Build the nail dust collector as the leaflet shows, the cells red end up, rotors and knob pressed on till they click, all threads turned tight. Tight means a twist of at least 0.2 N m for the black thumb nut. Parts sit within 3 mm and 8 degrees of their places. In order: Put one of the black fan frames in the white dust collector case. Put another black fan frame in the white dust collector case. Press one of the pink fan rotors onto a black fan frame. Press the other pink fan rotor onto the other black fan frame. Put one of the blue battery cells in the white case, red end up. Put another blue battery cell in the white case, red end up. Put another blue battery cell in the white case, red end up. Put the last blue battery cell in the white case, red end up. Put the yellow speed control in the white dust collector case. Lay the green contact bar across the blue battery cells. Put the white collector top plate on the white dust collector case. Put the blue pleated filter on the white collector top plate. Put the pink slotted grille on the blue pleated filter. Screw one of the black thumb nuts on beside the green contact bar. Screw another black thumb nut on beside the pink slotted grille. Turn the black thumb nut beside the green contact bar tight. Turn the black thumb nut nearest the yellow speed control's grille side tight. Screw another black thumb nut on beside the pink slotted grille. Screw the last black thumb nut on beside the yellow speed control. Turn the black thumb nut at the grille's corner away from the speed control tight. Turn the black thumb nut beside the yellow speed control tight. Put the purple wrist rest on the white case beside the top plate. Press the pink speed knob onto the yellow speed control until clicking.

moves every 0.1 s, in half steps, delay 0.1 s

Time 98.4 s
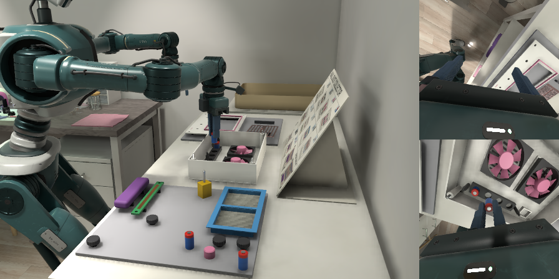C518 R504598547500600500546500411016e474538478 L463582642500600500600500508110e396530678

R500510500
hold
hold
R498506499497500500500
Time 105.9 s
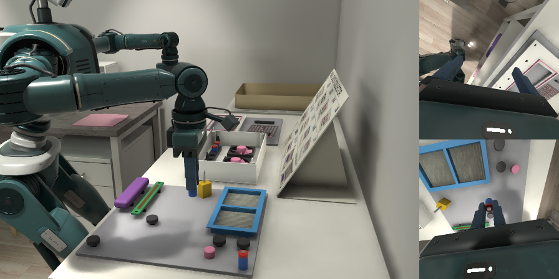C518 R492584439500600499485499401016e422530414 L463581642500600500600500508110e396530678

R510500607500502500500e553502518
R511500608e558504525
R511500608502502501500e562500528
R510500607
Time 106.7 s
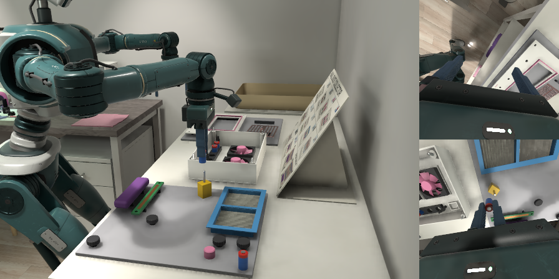C518 R497585484500600499482499402016e447531428 L463582642500600500600500508110e396530678

R511500605500502500500
R510500607500504500500
R510500607e559500575
R510502607e556494580
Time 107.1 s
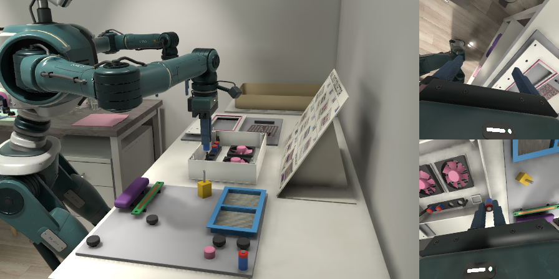C518 R499585507500600499480499402016e461532443 L463582642500600500600500508110e396530678

R510502607503502500500
R511510605
R511520600500502500500
R509546586500502500500
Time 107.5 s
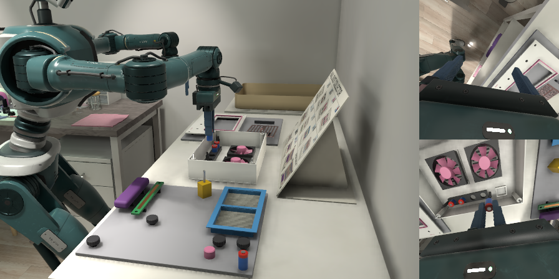C518 R501587528500600499479499402016e470533461 L463582642500600500600500508110e396531678

R507564566
R505566538
R501552514
R500528503
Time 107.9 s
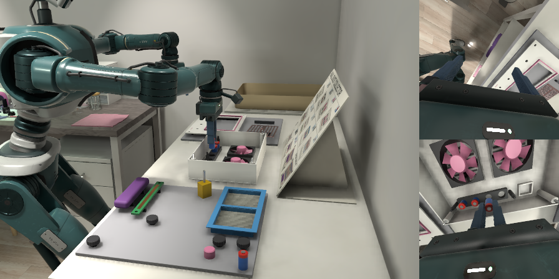C518 R502599538500600499478499402016e472539470 L463582642500600500600500508110e396531678

hold
hold
R500508500
R500516500501500498500
R498516499
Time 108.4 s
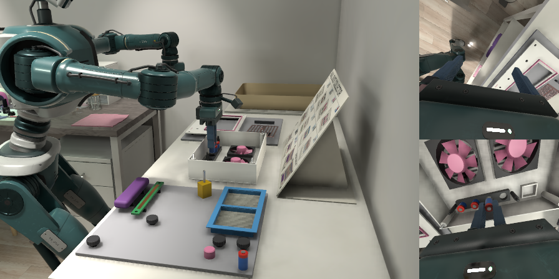C518 R502601538500600500478500402016e472540469 L463582642500600500600500508110e396531678

R498512499
R500508500
R502506501
hold
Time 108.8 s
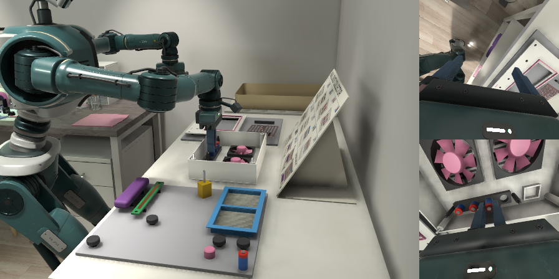C518 R502604538501600500478500402016e472541469 L463582642500600500600500508110e396531678

R500502500
hold
hold
R500508500
R500516500
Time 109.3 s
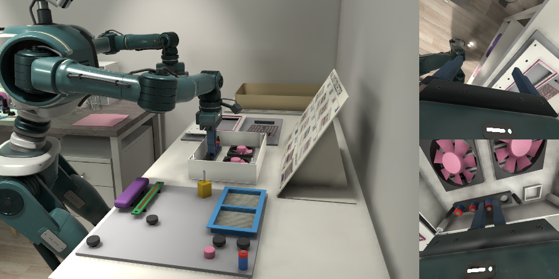C518 R502604538501600500478500402016e472541469 L463582642500600500600500508110e396531678

R500514500
R500504500500500500510
R500504500500500500509
hold
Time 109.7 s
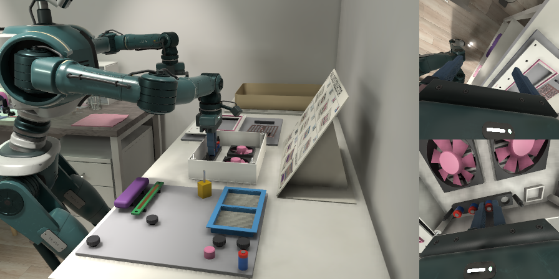C518 R502606538501600500478500402023e472542469 L463582642500600500600500508110e396531678

hold
R500496500
R500478500
R500456497
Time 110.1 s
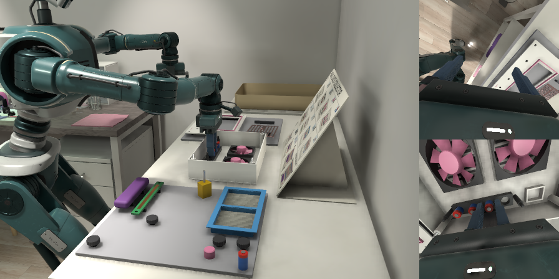C518 R502605538501600500478500402025e472542469 L463582642500600500600500508110e396531678

R502434478500504500500
R504426454500510500500
R507444425500516500500
R508472403499520502504
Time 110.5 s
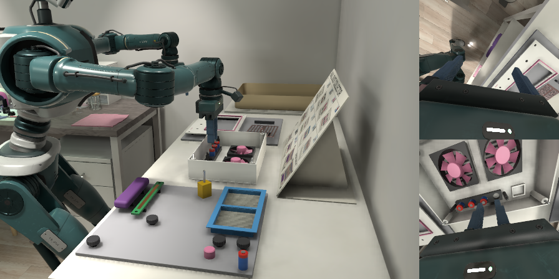C518 R503592529501600500472501404025e470535461 L463582642500600500600500508110e396531678

R510494391499522502500
R511502390500522500500
R511508390500522500500
R511508390499522502500
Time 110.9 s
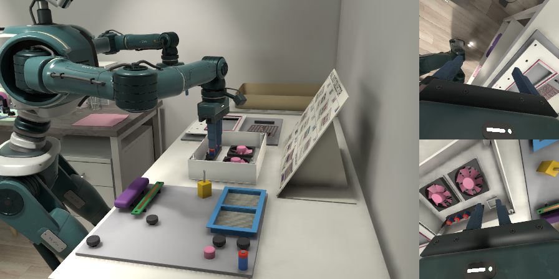C518 R505591506501600500457501410029e462535444 L463582642500600500600500508110e396531678

R511508390499522502500e453490438
R511508390500522500500e452490442
R511506390500522500500 Le500496500
R511506390499522502500
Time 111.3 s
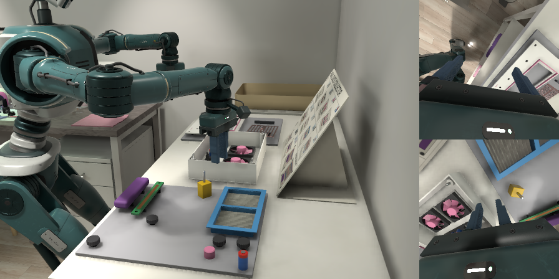C518 R507593483500600500443500418029e452534432 L463582642500600500600500508110e396531678

R513506391500522500500
R511510390500522500500
R511506390500522500500
R511506390499522502500
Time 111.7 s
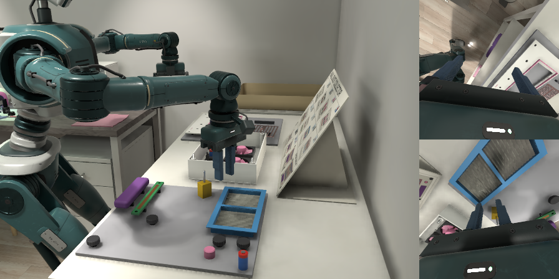C518 R509594460500600500431500428029e443533425 L463582642500600500600500508110e396530678

R510508391498522499500
R510508391498522499500
R511506390500522500500
R513506391500522500500
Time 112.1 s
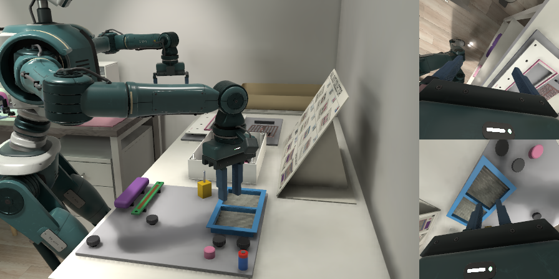C518 R512596437500600500420500440029e439534422 L463582642500600500600500508110e396530678

R511508392498522499500
R510508391498522499500
R510508391500522500500
R512506395500522500500
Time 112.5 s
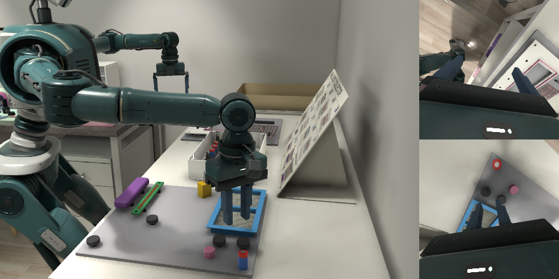C518 R514597414500600500411500454029e440535423 L463582642500600500600500508110e396530678

R511506418498518499500
R508504444497512500500
R505502473
R502500491
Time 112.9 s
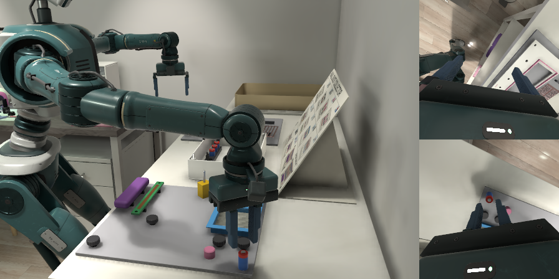C518 R515598401499600499407499462029e445536427 L463582642500600500600500508110e396530678

hold
hold
R500518500
R500534500
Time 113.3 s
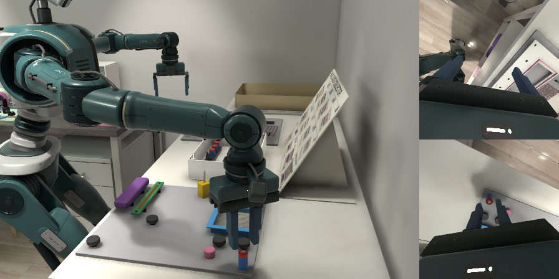C518 R515599401499600499407499462029e445536427 L463582642500600500600500508110e396530678

R500538500
R501530498
R500518500
hold
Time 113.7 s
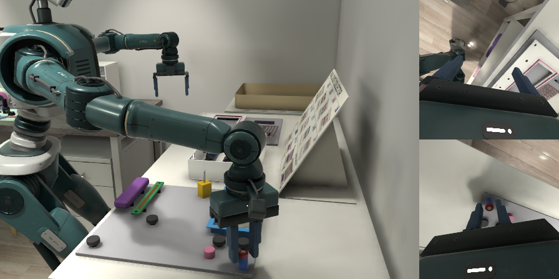C518 R515606400499600499407499462029e446539428 L463582642500600500600500508110e396530678

R500500500500500497500
R500500500500500497471
R500500500500500500500
R500500500
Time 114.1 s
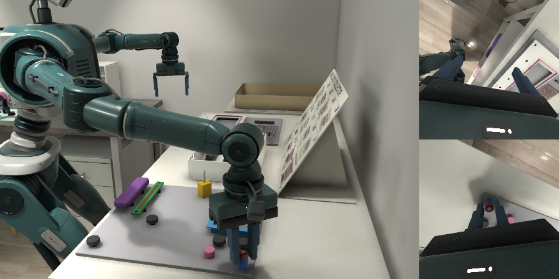C518 R515606401500600499407500462018e445539427 L463582642500600500600500508110e396530678

hold
hold
hold
R500478500
R499456504
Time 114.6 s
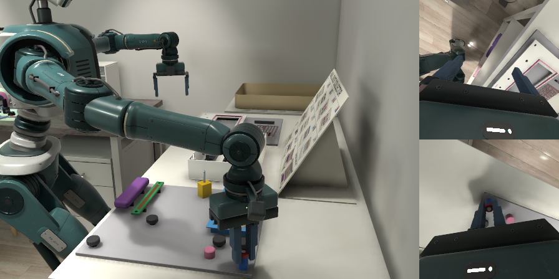C518 R515604401500600499408499462016e445538427 L463582642500600500600500508110e396530678

R496440530
R493440562
R490456588500498500500
R488476602
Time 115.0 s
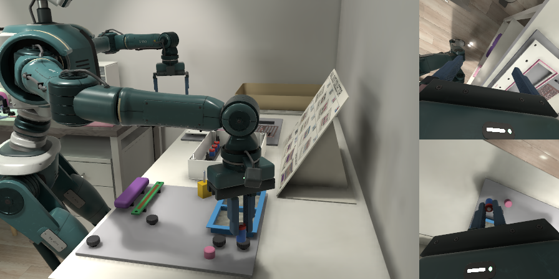C518 R514593412501600498408500462016e439534422 L463582642500600500600500508110e396530678

R486488608502498501500
R486492611502498501500e494490495
R486494611502498501500
R488494612502498501500
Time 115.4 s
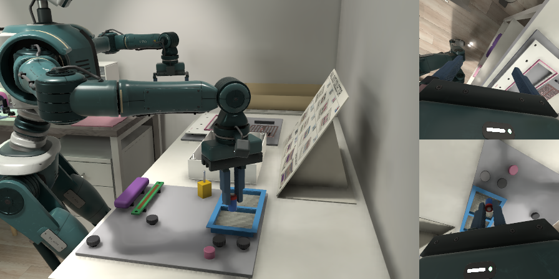C518 R511591434501600498408500460016e437532421 L463582642500600500600500508110e396530678

R488494612502498501500
R486494611502498501500
R486494611502496501500
R488494612
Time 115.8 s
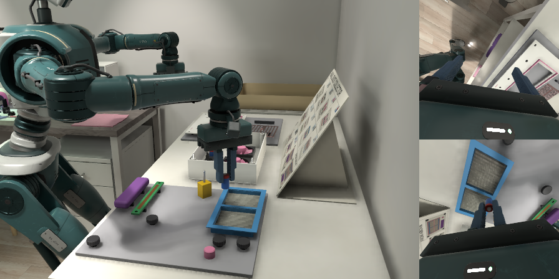C518 R508590458500600499409500459016e442533424 L463582642500600500600500508110e396530678

R487494609500498500500
R487494609500498500500
R487494609e546498541
R487494609502498501500e548494545
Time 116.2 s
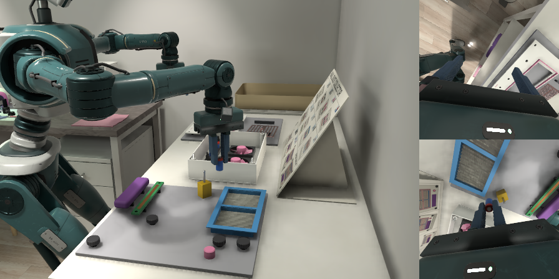C518 R506588481500600499409500457016e450533431 L463582642500600500600500508110e396530678

R487494609
R486494611500498500500
R486492611500496500500
R487496609
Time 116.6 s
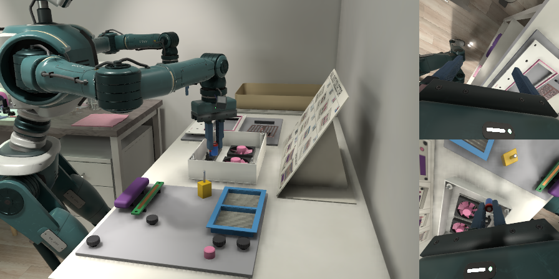C518 R503587504500600499410500456016e461533442 L463582642500600500600500508110e396530678

R487500609
R487508606501498498500
R490534588
R494560563
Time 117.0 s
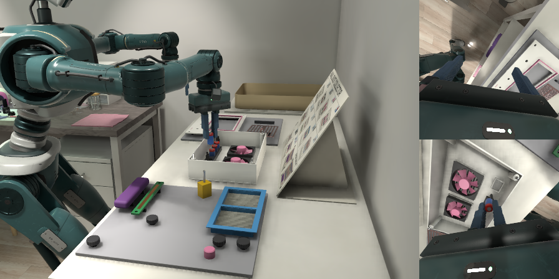C518 R501590525501600499411500455016e469535457 L463582642500600500600500508110e396530678

R497564531
R499552510
R500528500
hold
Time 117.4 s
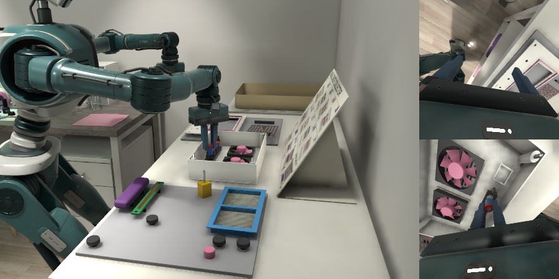C518 R500600529500600499411500455016e470540461 L463582642500600500600500508110e396530678

hold
R498508499
R498514499500500503500
R498516499
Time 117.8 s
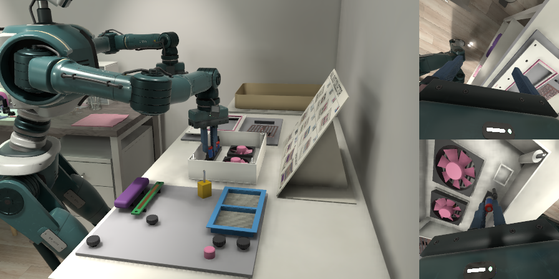C518 R500602529500600500411500455016e470541461 L463582642500600500600500508110e396530678

R500512500
R500508500
R500506500
hold
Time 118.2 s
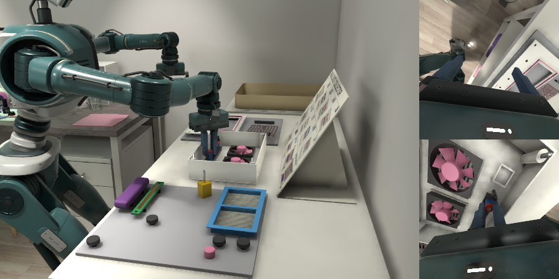C518 R500604529499600500411499455016e469542461 L463582642500600500600500508110e396530678

hold
hold
R500508500
R502516501
R500514500
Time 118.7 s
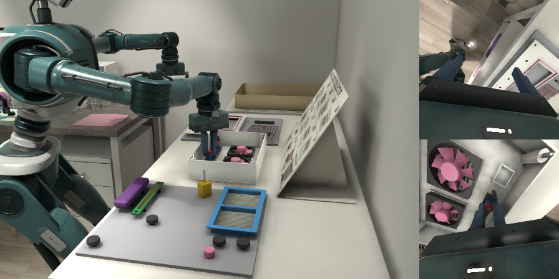C518 R500605529499600500411499455016e469542461 L463582642500600500600500508110e396530678

R500506500500500500510
R500502500500500500509
R500502500
hold
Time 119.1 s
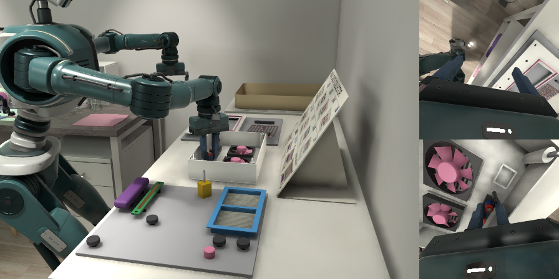C518 R500607529499600500411499455025e469543462 L463582642500600500600500508110e396530678

R500496500
R500480500
R500460500
R499434494e502462491
R499420486500498500500
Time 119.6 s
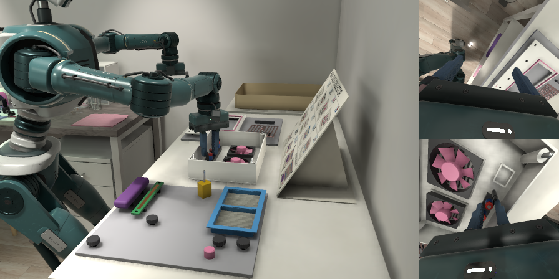C518 R500601529499600500411499455025e470539461 L463582642500600500600500508110e396530678

R499430455500496500500
R496452424500496500513
R495474402500496500500
R494486398500494500500
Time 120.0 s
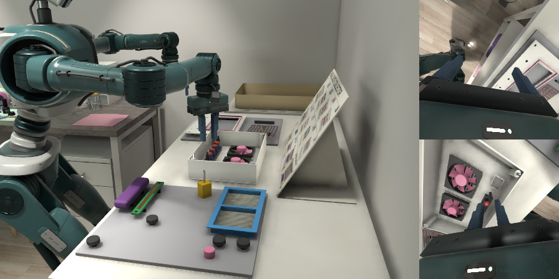C518 R499588518500600500412500453031e465533449 L463582642500600500600500508110e396531678

R494494398500494500500
R495496400499494502500
R495496400499494502500
R495498400500494500500
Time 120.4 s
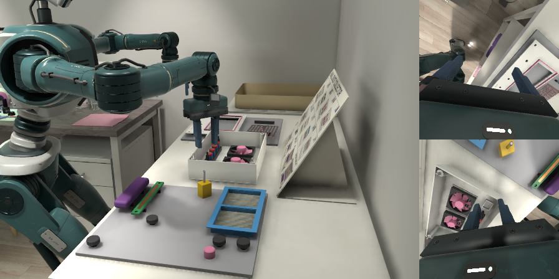C518 R498586497500600500414500449038e454533434 L463582642500600500600500508110e396531678

R495506400500494500500
R495514410500494500500
R497524435
R498528465
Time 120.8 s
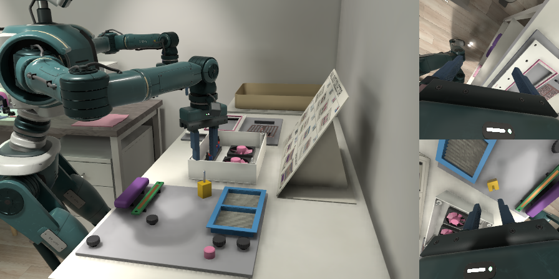C518 R497588477500600500416500445038e442533424 L463582642500600500600500508110e396531678

R500520484497500500500
hold
hold
hold
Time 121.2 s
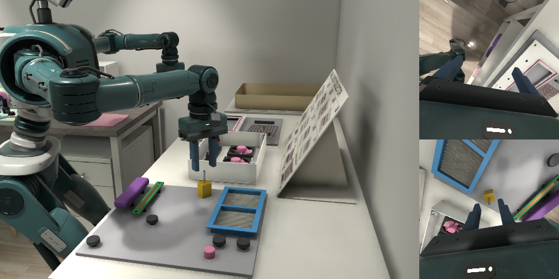C518 R497591474500600499416499445038e442534424 L463582642500600500600500508110e396531678

hold
R500518500e500500500
R502536501503498500500e500500500
R502550501e502508501
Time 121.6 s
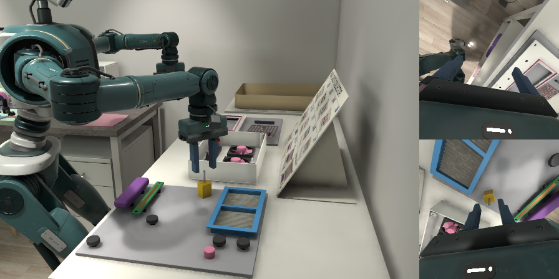C518 R497595474500600500417500445038e442534424 L463582642500600500600500508110e396530678

R500554500500500500500
R500546500
R500534500
R500518500
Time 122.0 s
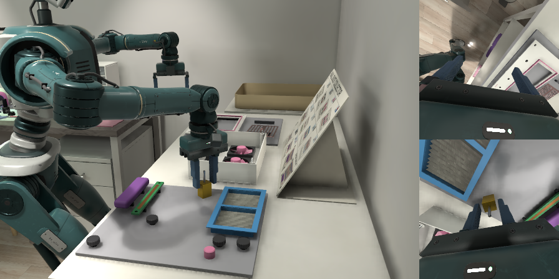C518 R497604474500600500417499445038e442537425 L463582642500600500600500508110e396531678

hold
hold
R500500500500500500462
hold
hold
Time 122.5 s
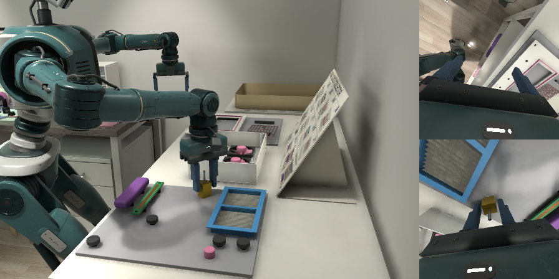C518 R497605474500600500417499445030e442537425 L463582642500600500600500508110e396531678

hold
hold
hold
R500480500
R499458504500498500500
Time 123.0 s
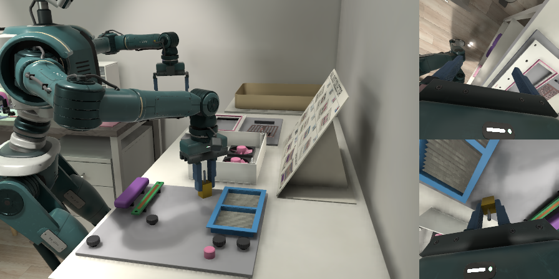C518 R497605474499600500417499445027e442537424 L463582642500600500600500508110e396531678

R499438523501488498500
R500436541500478500500
R498448558500468500500
R499468567500464500500
